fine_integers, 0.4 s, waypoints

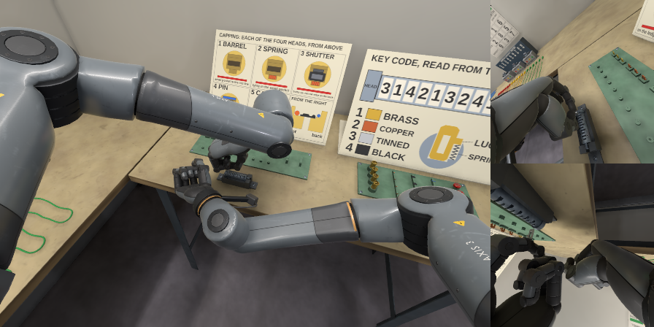R 529 191 918, 81 37 46, 16 61 -78, 0, tips 38 63 102, 25 42 64, 6 40 65, -13 37 59. L 542 96 870, -1 0 -100, -4 -100 0, 0, tips 17 -39 107, 24 -50 109, 6 -44 66, -13 -42 59. Base. Head 6 46. Camera 130 8 1323, 69 7 -72, 10 -99 0
52892,19066,91770,-7564,8192,-5659,0,3772,6319,10228,2476,4238,6442,560,4029,6452,-1300,3734,5934,54192,9632,87002,31388,-686,-81,0,1719,-3869,10731,2423,-5045,10884,560,-4382,6645,-1342,-4186,5868,0,0,0,1001,8035

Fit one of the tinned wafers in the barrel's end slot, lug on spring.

52897,19071,91774,-7563,8193,-5658,0,3704,6435,10170,2480,4199,6380,560,4041,6494,-1275,3716,5978,54246,9548,86316,31398,-688,49,0,1811,-4193,10577,2428,-4696,10689,560,-4383,6686,-1321,-4109,5929,-27,0,1,1003,8037
